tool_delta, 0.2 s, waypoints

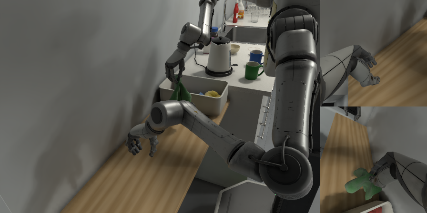R 51 555 1109, 7 100 4, -86 8 -50, 1, tips 18 45 133, 24 62 135, 7 62 135, -11 57 132. L -93 616 670, 0 100 0, 86 0 -50, 40, tips 14 -23 134, 25 -78 136, 7 -79 135, -11 -79 131. Camera 818, -3 54 84, 100 6 0

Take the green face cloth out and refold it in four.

R516522507497500486499t501514494i499489496m499496498r500501500 L500500500500500500501t500500500i500500500m500500500
